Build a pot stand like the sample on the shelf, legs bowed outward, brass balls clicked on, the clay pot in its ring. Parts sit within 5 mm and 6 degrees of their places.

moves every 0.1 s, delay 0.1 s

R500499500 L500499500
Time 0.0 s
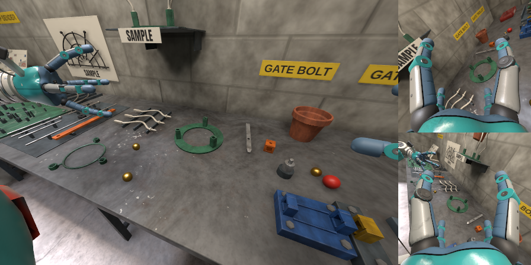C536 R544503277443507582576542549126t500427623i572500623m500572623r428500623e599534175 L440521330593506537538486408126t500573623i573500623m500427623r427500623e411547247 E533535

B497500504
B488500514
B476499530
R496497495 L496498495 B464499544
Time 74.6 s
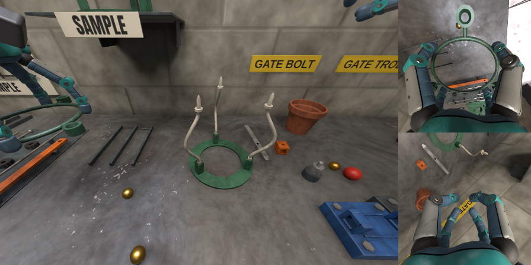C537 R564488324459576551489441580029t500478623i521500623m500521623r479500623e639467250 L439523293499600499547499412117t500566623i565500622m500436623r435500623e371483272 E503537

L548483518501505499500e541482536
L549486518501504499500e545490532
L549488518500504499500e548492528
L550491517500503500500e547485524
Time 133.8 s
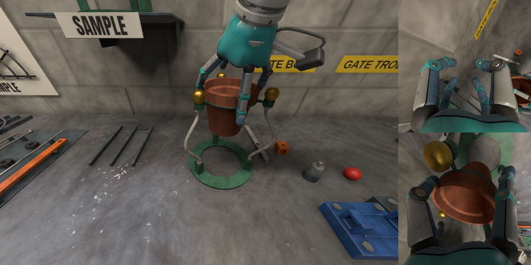C537 R515522320494590544401499487113t500437623i581500620m500564623r424500622e591471290 L515461362534576556590491458044t500528623i528500623m500471623r472500623e439446297 E503537

Rm500501501
hold
R500498498t500496500m500504500r499500499
R500491497t500494500i507500495m500506500r489500494
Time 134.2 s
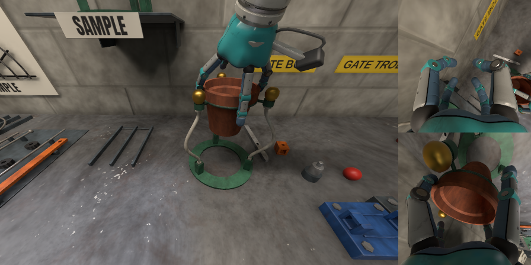C537 R516522320494590544401500486118t500434623i583500619m500566624r424500622e591472290 L515461362534576556590491458044t500528623i528500623m500471623r472500623e439446297 E503537

R500482497i509500494m500506500r488500494
R501474496t500497500i508500494m500504500r488500493
R501468495i507500494r489500492
R500466495i503500497
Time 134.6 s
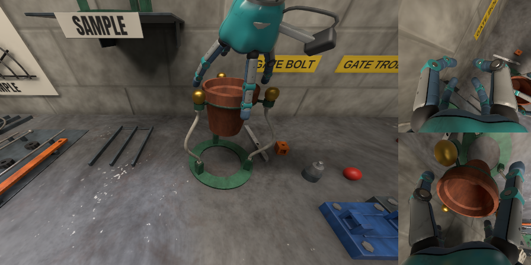C537 R516516319494590544401499487126t500428623i591500613m500572623r413500616e592468290 L515461362534576556590491458044t500528623i528500623m500471623r472500623e439446297 E503537

R501466495r493500494
R505466496502500500500i503500498
R512467498505500500500e510478494
R525469501510501499500
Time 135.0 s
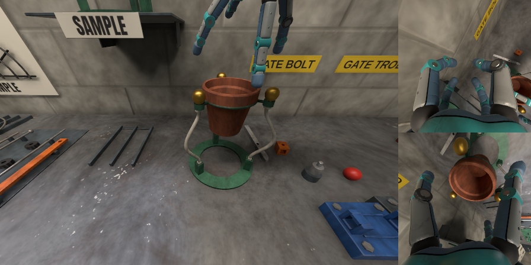C537 R516504317493589544401499486126t500427623i590500614m500573623r406500610e593460289 L515461362534576556590491458044t500528623i528500623m500471623r472500623e439446297 E503537

R536472503514501498500i504500496
R535477503514501499500
R527482501512501499500
R514490500
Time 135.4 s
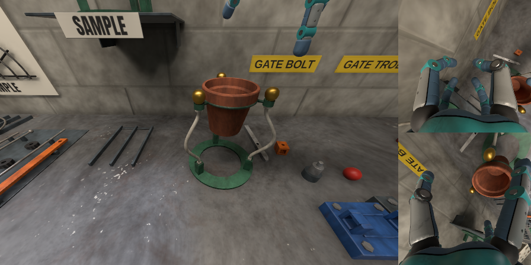C537 R530490319495580560401503488126t500427623i594500610m500573623r404500609e604453283 L515461362534576556590491458044t500528623i528500623m500471623r472500623e439446297 E503537

hold
hold
R500499499
hold
